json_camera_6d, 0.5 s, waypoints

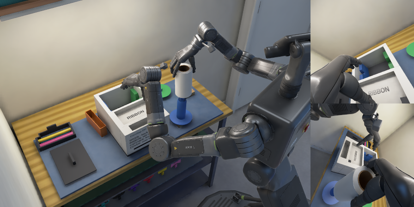R 137 -149 1457, 1 73 69, -96 19 -19, 84, tips 14 -3 125, 21 100 126, 3 93 126, -12 91 122, -27 92 108. L -89 -55 1442, -4 66 75, 70 55 -45, 96, tips 15 12 123, 21 -106 124, 4 -106 125, -13 -107 122, -28 -104 102. Base. Camera 1222, -1 -73 -68
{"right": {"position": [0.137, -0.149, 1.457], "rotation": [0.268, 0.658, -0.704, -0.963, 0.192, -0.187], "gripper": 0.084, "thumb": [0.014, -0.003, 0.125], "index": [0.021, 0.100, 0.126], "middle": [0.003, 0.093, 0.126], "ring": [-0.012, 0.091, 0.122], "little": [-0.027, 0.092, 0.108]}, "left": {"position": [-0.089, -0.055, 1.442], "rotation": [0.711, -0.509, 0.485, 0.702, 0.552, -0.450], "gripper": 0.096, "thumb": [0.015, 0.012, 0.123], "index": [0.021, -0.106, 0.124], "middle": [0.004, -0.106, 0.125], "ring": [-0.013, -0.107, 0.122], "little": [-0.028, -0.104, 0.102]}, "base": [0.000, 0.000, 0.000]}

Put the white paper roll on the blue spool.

{"right": {"position": [0.136, -0.143, 1.454], "rotation": [0.274, 0.653, -0.706, -0.962, 0.195, -0.193], "gripper": 0.069, "thumb": [0.016, 0.033, 0.126], "index": [0.019, 0.078, 0.129], "middle": [0.005, 0.075, 0.123], "ring": [-0.012, 0.091, 0.122], "little": [-0.027, 0.092, 0.108]}, "left": {"position": [-0.088, -0.056, 1.442], "rotation": [0.711, -0.508, 0.486, 0.702, 0.552, -0.450], "gripper": 0.096, "thumb": [0.015, 0.012, 0.123], "index": [0.021, -0.106, 0.124], "middle": [0.004, -0.106, 0.125], "ring": [-0.013, -0.107, 0.122], "little": [-0.028, -0.104, 0.102]}, "base": [0.000, -0.001, 0.000]}
